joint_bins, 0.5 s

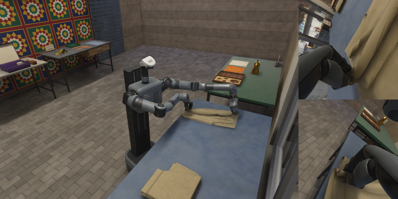R joints 88 3 -83 99 72 -44 17, 272 329 44, -1 3 -100, -20 98 3, 0, tips 15 36 124, 24 53 125, 6 54 125, -13 49 121. L joints 44 64 -14 46 101 -80 -99, 636 559 57, 38 7 -92, -34 94 -7, 0, tips 16 -38 123, 24 -52 125, 6 -51 125, -13 -48 121. Torso joints 548. Base. Camera 1268 -963 1071, -67 55 -49, 65 76 -5

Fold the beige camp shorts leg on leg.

126 124 125 123 126 130 127 0 128 128 128 128 128 128 128 128 128 128 128 128 132 123 127 113 125 128 116 0 128 128 128 128 128 128 128 128 128 128 128 128 128 128 128 128
